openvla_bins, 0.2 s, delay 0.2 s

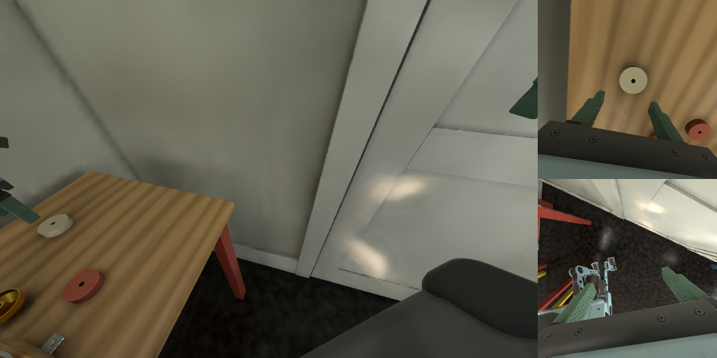R 319 -89 193, 0 73 68, 93 -24 26, 110. L -561 77 397, 0 73 68, 98 15 -16, 73. Base. Camera 410, 0 -73 -68

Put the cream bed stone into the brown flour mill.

128 128 128 128 128 128 255 128 128 128 128 128 128 170 128 128 128
